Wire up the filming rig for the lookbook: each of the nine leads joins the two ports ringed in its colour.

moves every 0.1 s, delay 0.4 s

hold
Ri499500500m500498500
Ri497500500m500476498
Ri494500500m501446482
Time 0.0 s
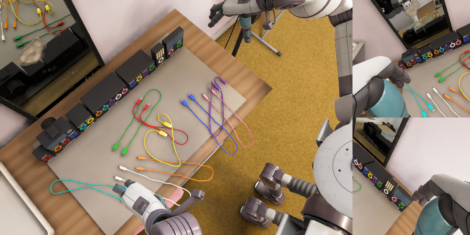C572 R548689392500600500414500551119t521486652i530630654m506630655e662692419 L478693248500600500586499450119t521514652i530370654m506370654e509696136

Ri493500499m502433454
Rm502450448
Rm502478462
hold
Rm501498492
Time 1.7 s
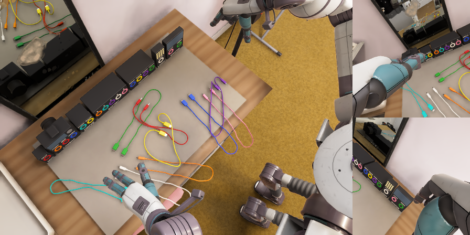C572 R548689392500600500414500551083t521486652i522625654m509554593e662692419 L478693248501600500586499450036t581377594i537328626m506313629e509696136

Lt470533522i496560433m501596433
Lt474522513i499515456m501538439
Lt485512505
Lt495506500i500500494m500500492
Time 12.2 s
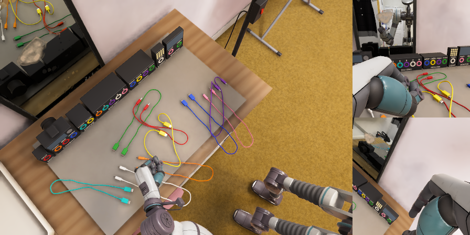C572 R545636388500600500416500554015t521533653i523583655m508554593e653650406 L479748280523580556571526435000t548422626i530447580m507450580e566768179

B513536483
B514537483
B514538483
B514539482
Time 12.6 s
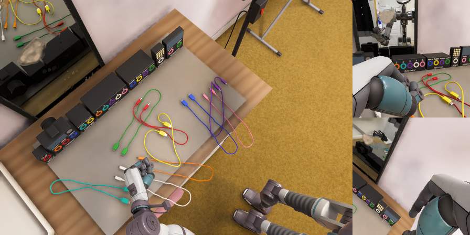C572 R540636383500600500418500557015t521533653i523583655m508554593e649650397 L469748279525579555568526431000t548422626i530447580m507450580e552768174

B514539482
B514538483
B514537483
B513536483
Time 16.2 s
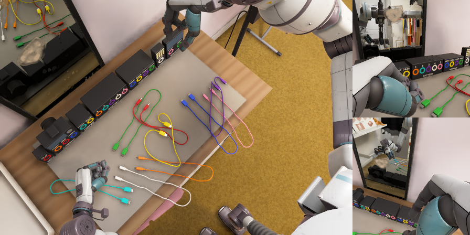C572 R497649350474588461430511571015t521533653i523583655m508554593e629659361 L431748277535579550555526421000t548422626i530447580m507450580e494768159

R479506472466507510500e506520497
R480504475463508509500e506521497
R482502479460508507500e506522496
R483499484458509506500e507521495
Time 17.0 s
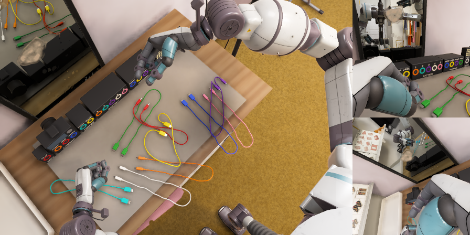C572 R477651326445511417434556551015t521533653i523583655m508554593e632675359 L431748277535579550555526421000t548422626i530447580m507450580e494768159

R491501514452510502500e505519494
R491499513453509503500e500519495
R490496512455508505500e495517497
R489495512458508505500e490514498
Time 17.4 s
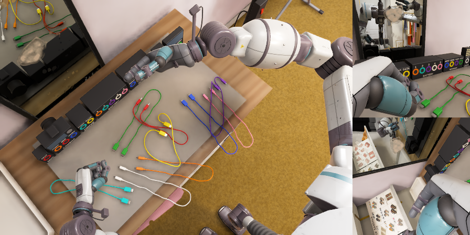C572 R472649328434456439437576514015t521533653i523583655m508554593e635684357 L431748277535579550555526421000t548422626i530447580m507450580e494768159

R489499513459507504500e488514498
R491503513459507504500e487514498
R492513514459508503500e487514498
R493521514460508501500e486514497
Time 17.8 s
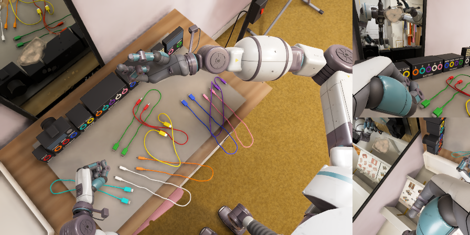C572 R467647336432427489432568472015t521533653i523583655m508554593e633691355 L431748277535579550555526420000t548422626i530447580m507450580e494769159

R494526513462508501500e487513497
R496533510463508500500e487513497
R498539508463508499500e488513497
R500542505465509497500e488512497
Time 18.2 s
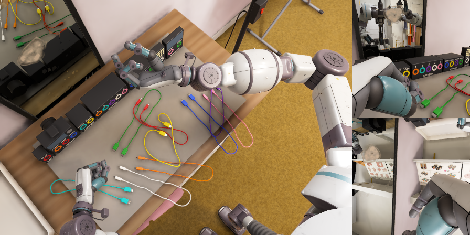C572 R464651345438433540424539447015t521533653i523583655m508554593e628697354 L431748277535579550555526421000t548422626i530447580m507450580e494768159

R502544501467509497500e488511497
R504545497469510496500e488510497
R506546494471510495500e488510496
R508545491473510495500e489510496
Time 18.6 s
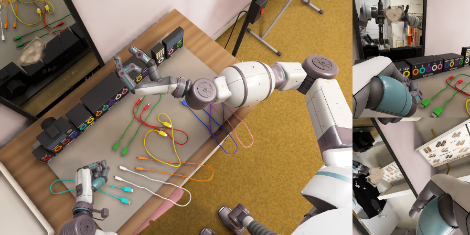C572 R463669350444466576418509444015t521533653i523583655m508554593e622703353 L431748277535579550555526420000t548422626i530447580m507450580e494769159

R509545489474510495500e489510496
R511541488477510494500e490509497
R512538486479509494500e491508497
R513537485481509493500e491508497
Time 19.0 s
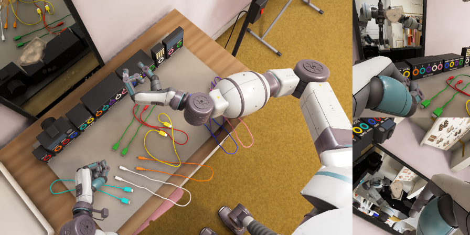C572 R466691348456507589410492456015t521533653i523583655m508554593e618707351 L431748277535579550555526420000t548422626i530447580m507450580e494768159

R514533485484509494500e492507497
R513529485486508494500e493506497
R513525485487507494500e493506497
R512521487489506495500e494505498
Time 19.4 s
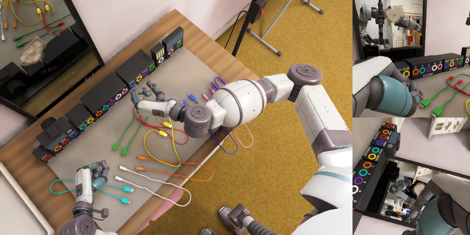C572 R472709342470538587405489472015t521533653i523583655m508554593e614711350 L431748277535579550555526420000t548422626i530447580m507450580e494769159

R511518489491506495500e495504498
R509514490493505496500e495503498
R507510492495504497500e496502499
R506509494496503497500
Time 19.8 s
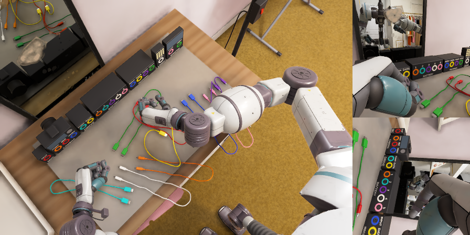C572 R479722336482556581402492484015t521533653i523583655m508554593e612714348 L431748277535579550555526420000t548422626i530447580m507450580e494769159

R503504496
R501502498499500499500
hold
hold
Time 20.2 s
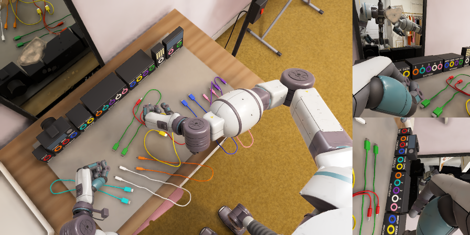C572 R482727332490563577401496491015t521533653i523583655m508554593e611715348 L431748277535579550555526420000t548422626i530447580m507450580e494769159

R499500501500501500500 L501500499
R496504503500504500500t500502500i500498500 L503502495
R491509506500507500500t501509498i501491498m500500498 L507505489
R483515511500511500500t500501500i500498500m500500499 L512509480
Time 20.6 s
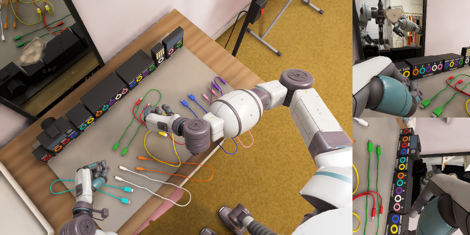C572 R483728331491564576400497491015t521533653i523583655m508554593e610715348 L431748277535579550555526421000t548422626i530447580m507450580e494768159

R476521516499516500500t501508498i501492498m500500498 L518512471
R469526521500522500500t499497501i499504501m500500501e452518483 L523516462e535503465
R463529524500525500500t500497501e443517479 L527519456e543502461
R461527526500526500500i499505501e440514477 L529520453e547498457
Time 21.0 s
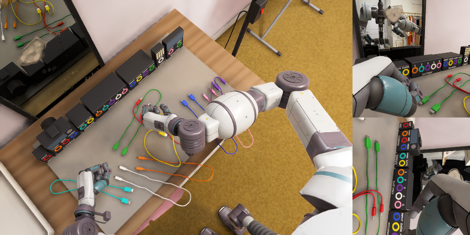C572 R479731334499564577400497501007t522538652i524578654m509554592e604719345 L434750272535579550555526421000t548422626i530447580m507450580e498769154

R464526525501525500500e443510476 L530520453500500499500e547495457
R471524521501521500500e454506478 L526519459e542493464
R478526516501515501500e466506481 L520520468
R485522511501510501500e478504486 L512523482
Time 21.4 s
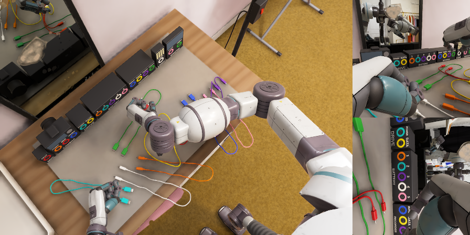C572 R466743345525565571407498536012t521535653i523581655m509554593e581726337 L445757254534579550555526421000t548422626i530447580m507450580e515770137

R490516507501506500500 L506526493
R495507504 L501523499
R498502502500500501500 L500519500
R501500501500500501500 L501514500
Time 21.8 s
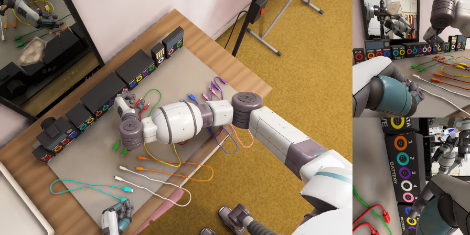C572 R457753351543565563419497558012t522535653i523581655m509554593e565728329 L454766240535579550555526421000t548422626i530447580m507450580e531767125

L501511499
R500501500 L501511499
hold
hold
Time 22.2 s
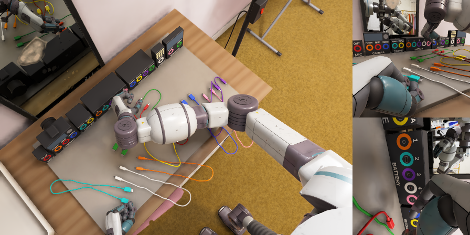C572 R455755352544565562420497560012t522535653i523581655m509554593e564728328 L454773240534579550555527421000t548422626i530447580m507450580e534767124

hold
hold
Lm501502501
hold
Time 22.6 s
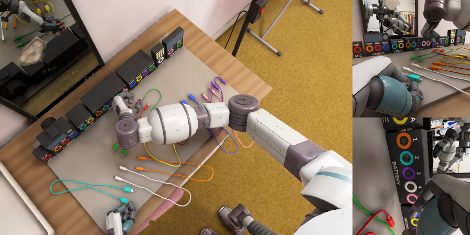C572 R456755352544565562420497560012t522535653i523581655m509554593e564728328 L454774239533580550554527421000t548422626i530447580m507449580e534766124

R497500501
hold
Lm500502500
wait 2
R497505501t500499500i500501500
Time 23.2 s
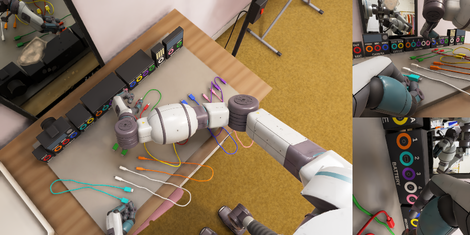C572 R455755352544565562420497560012t522535653i523581655m509554593e563728328 L454774239533580550554527420000t548422626i530447580m508450580e533766123

R495510502500499499500
R494514502
R495515502
R497514501
R498511500
R499506500
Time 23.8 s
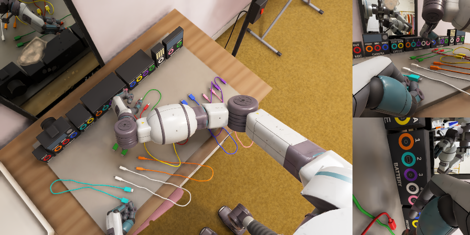C572 R454758353544565562419497559013t521534653i523582655m509554593e563729327 L454774240533580549554527420000t548422626i530447580m508450580e533766124

hold
R502500498
R505501495
R507501494
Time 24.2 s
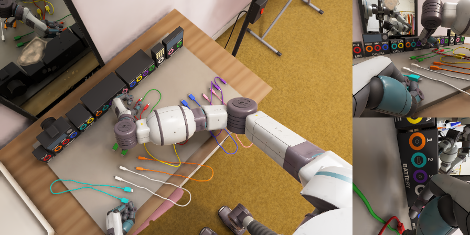C572 R454763353544565562420498559013t521534653i523582655m509554593e563731325 L454774240533580549554527420000t548422626i530447580m508450580e533766124

R506501496
R500502500
R494504503
R494506503 Lm501502500
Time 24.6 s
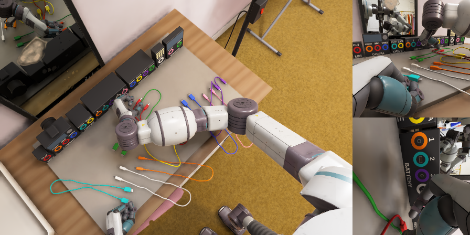C572 R455763352544565563419497559013t521534653i523582655m509554593e565732325 L454774240533580550554527420000t548422626i530447580m508450580e533766124

R496508502e498499501
hold
R499502501
Ri500501500
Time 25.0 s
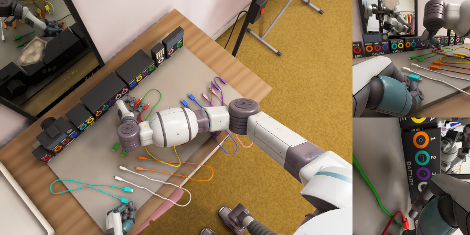C572 R455764352544565563419497559014t521534653i523582655m509554593e564732325 L454774240533580550554527420000t548422626i530447580m508450580e533766124

hold
Rt501502500i500499500 Lm500501500
R500501500t501505500i500497500
R501501499
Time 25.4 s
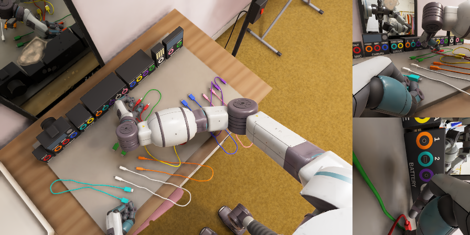C572 R455766352544564563419497559014t521533653i523582655m509554593e564731325 L454774240533580549554527420000t548422626i530447580m508450580e533767124

R501501500t501505500i501496500
Rt501505500i501496500
Ri500496500
Rt500504500i500495500
Rt500504500i500495500
Rt500505500i501494500
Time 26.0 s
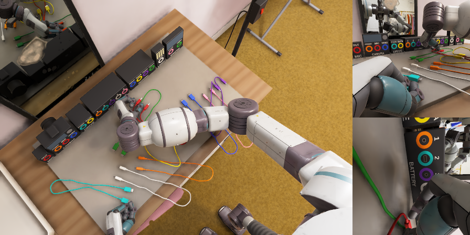C572 R455765352544565563419497559007t521539653i524579655m509554593e564732325 L454774240533580549554527420000t548422626i530447580m508450580e533767124

Rt500504500i501493500
R500501500t500505500i501492499
R500495500t500505500i501491499
R500488500t500505498i501491497
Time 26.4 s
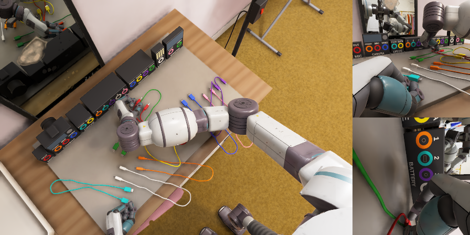C572 R455765352544565563419497559001t521543653i523576656m509554593e564732325 L454774240533580549554527420000t548422626i530447580m508450580e533767124

R499481500t501514495i503483494m500500497
R498480500t502515495i503483494m500499496
R497480498500499500500t501513496i502487496 Lm500501500
R495482495500498499500m500500496
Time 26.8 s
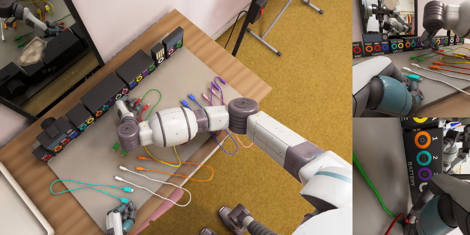C572 R456763352544565563419497559000t521544654i524572656m509554593e565731326 L454774240533580549554527420000t548422626i530447580m508450580e533767124

R490484488500494499500m500500496e495492503
R482485478500490500500m500500496e493493502
R474485467500485500500m500500496e490494499
R468486459500481500500e488496497
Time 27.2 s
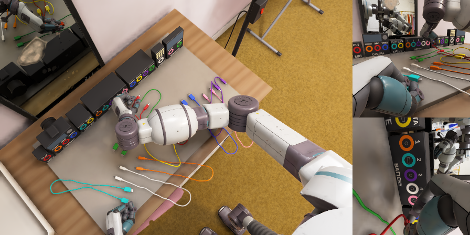C572 R455754351543565563418497558000t521545653i524571656m509554588e563729328 L454774240533580550554527420000t548422626i530447580m508450580e533767124

R463486455500478500500t502513496i503485495m500500496e486495496
R462491452500477500500t502516495i503483494m500500496e486496495
R461494452500476500500t502518494i503481493m500501497e486495495
R460498451499475500500t503520493i503478492m500501498e486496494
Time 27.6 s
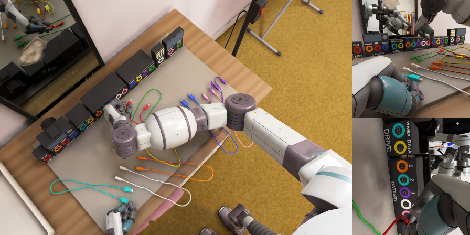C572 R444747338528564571408497539000t521545653i524571656m509554583e559726327 L454774240533580550554527420000t548422626i530447580m507450580e533767124

R460500452499475500500t503522492i504476491m500502499e486496494 Lm501501500
R460502451499475500500t504525491i505474489m500501499e485495494
R460501452499475500500e484493494
R460502453499475500500e484492494
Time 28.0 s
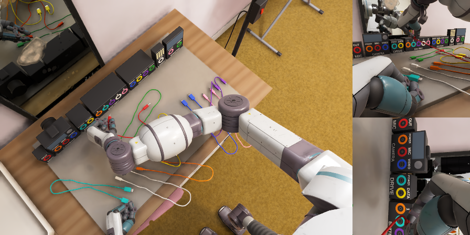C572 R427744318502564577400498505000t520545653i524570656m509555580e552724325 L454774240533580550554527420000t548422626i530447580m507450580e533767124

R460504453499475501500e483491493
R460506453499475501500e481489492
R460508454499475500500e479487492
R461510458499476500500e478485491
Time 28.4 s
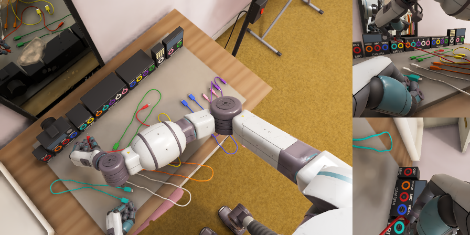C572 R409744297476564573405498470000t520545653i524570655m509556579e545721322 L454774240533580550554527420000t548422626i530447580m508450580e533767124

R464512473499481500500 Lm500501500
R468514489499487500500
R474518504498493500500
R480519513
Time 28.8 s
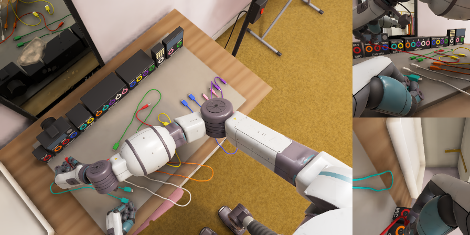C572 R391747277452564560421498438000t520545653i524570655m509556579e535715318 L454774240533580550554527420000t548422626i530447580m508450580e533767124

R486516514
R491513509
R495509504t504522492i504478491
R498504502t503515495i502485494m500500499
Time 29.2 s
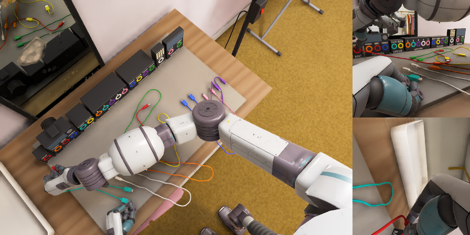C572 R380753276445565553429497430000t520545653i524569655m509556579e529712314 L454774240533580550554527420000t548422626i530447580m508450580e533766124

Rt503512496i502488496
hold
hold
Rm500500501
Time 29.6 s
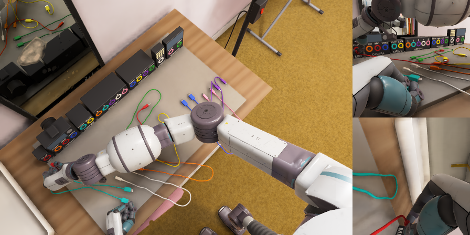C572 R377757278445565553429497429000t520545653i524570655m509556579e529712313 L454774240533580550554527420000t548422626i530447580m508450580e533766124

R499502500
R499503500
hold
hold
hold
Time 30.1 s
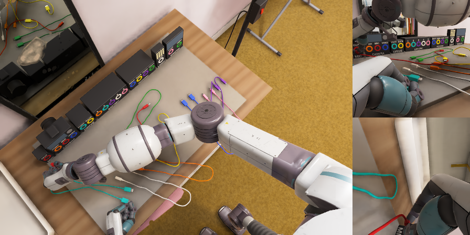C572 R377756279445565552429497429000t521545653i524571656m509556578e529712313 L454774240533580550554527420000t548422626i530447580m508450580e533766124

R497501501500502500500t503517495i503482494
R495500503500504499500t503518494i503481493
R493500504499504499500
R493499504499504499500t503519494
R494501504
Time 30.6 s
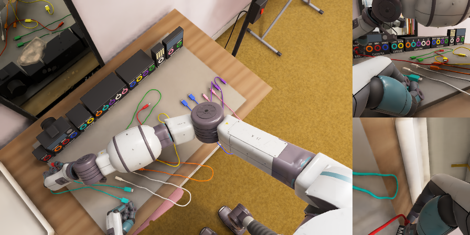C572 R377757279445565553429497430000t521545653i524571656m509556579e528713313 L454774240533580550554527420000t548422626i530447580m508450580e533766124

R494501505
R495501505
R495501503
R496501503
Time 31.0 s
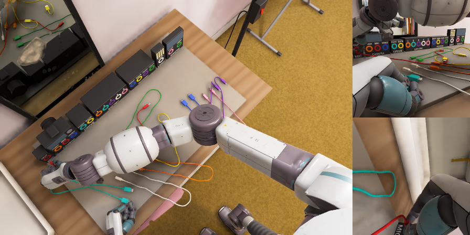C572 R375756280449566555425497434000t521545653i524570656m509556579e526712310 L454774240533580550554527420000t548422626i530447580m508450580e533766124

R496501503
R496501503
R496502504t504522492i504478491
R496502504t503519494i503481493e497493503
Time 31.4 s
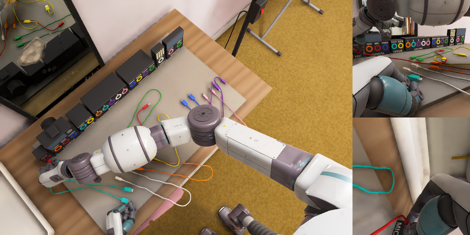C572 R374756282449566555425497434000t521545653i524570656m509556579e525711310 L454774240533580550554527420000t548422626i530447580m508450580e533766124

R495502505t504522492i504478491e496489504
R495502506t505526490i505475489e496488504
R495503507t505530488i506471487e496489504
R495503507t505533486i506468485e496489503
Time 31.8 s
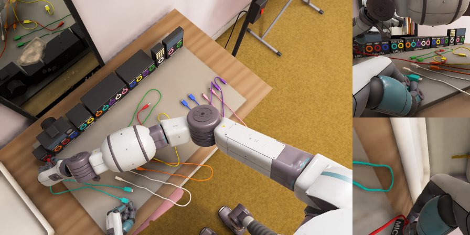C572 R373756283449566555425497434000t521545653i524570655m509556579e525710310 L454774240533580550554527420000t548422626i530447580m508450580e533767124

R495504508t505536484i507465482e496490503
Rt505537483i507463481e497493502
Ri507463481 Lm500502500
hold
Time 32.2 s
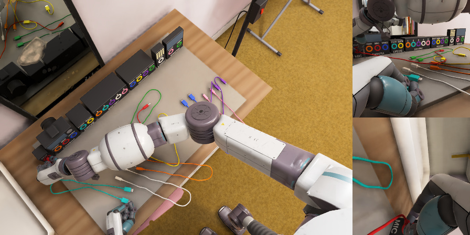C572 R372756284449566555425497434000t522545653i524569655m509556579e523706312 L454774239533580550554527420000t548422626i530447580m508450580e533767124

hold
R497502504t502520493i503480492
R498501501t501500500i501500500
Rt500499500i501500500
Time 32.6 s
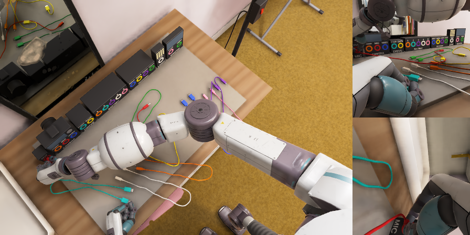C572 R371756284449566555425497434000t522545653i525569655m509556579e523704312 L454774239533580549554527420000t548422626i530447580m508450580e533767124

R499501501i500501500
R502497497t500500499
R505492493t500499499i500500499
R509485489t500495500i500504499m500500501
R513482488t500493500i499507499m500499506
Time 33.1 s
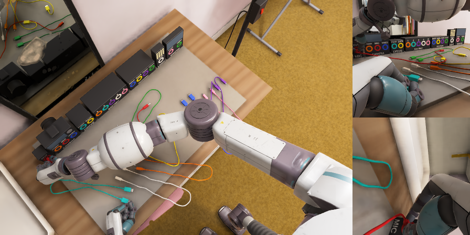C572 R371756284449566555425497434000t522543653i525572656m509556579e523704312 L454774240533580550554527420000t548422626i530447580m508450580e533767124

R518479490497503498500t499495500m500498509
R523480496494506496500t499498500m500498509
R528486511488512493500i499501500m500500507e514497517 Lm501501500
R531495526483517490500m500501505e517499518
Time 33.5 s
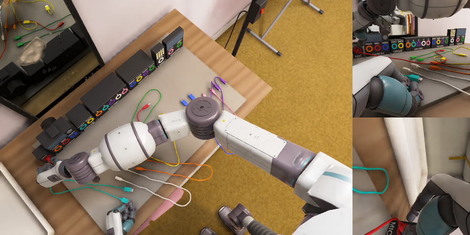C572 R376750280449566555425497434005t522539653i525575655m509556580e525704315 L454774240533580550554527420000t548422626i530447580m507450580e533767124

R533498535481519489500m500500503e520502519
R534499536481520490500m500500502e522504518
R537500538482522491500e526507519
R540500540484524493500e530509519
